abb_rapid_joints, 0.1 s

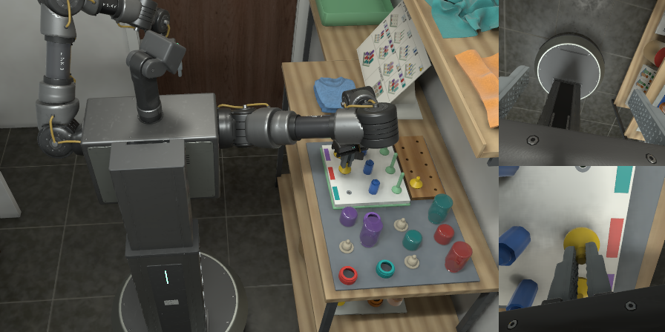R joints 49 127 -75 130 -61 6 83, 128 -604 84, 0 0 -100, -25 97 0, 10. L joints 152 -4 -123 110 -31 46 -149, 387 -9 286, 0 0 -100, 0 -100 0, 110. Torso joints 673. Base. Camera -1014 -149 1458, 64 -7 -76, -9 -100 2
T_ROB_R: MoveAbsJ [49.2,127.2,-74.6,129.8,-60.8,6.4,83.2], vmax, fine, tool0;
T_ROB_R: g_MoveTo 10.5;
T_ROB_L: MoveAbsJ [152.3,-3.9,-122.8,110.4,-31.2,46.3,-148.9], vmax, fine, tool0;
T_ROB_L: g_MoveTo 110.0;
Set_torso [673.2];
Set_base [0.0,0.0,0.0];

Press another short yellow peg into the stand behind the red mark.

T_ROB_R: MoveAbsJ [49.6,126.1,-76.8,129.4,-59.7,4.7,83.0], vmax, fine, tool0;
T_ROB_R: g_MoveTo 0.5;
T_ROB_L: MoveAbsJ [152.3,-3.9,-122.8,110.4,-31.2,46.2,-148.9], vmax, fine, tool0;
Set_base [-0.1,0.1,0.0];
